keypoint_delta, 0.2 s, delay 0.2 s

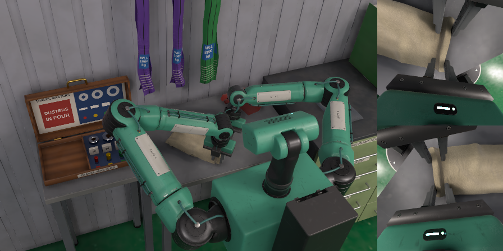R 181 1266 1182, -18 91 -37, -93 -4 35, 24. L 151 1267 1107, 2 99 15, 93 4 -37, 24. Base. Camera 1282, 2 70 71, 100 -3 0

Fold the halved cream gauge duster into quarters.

R492503503488500505516502495 L492502503486500505515502493 B500500500
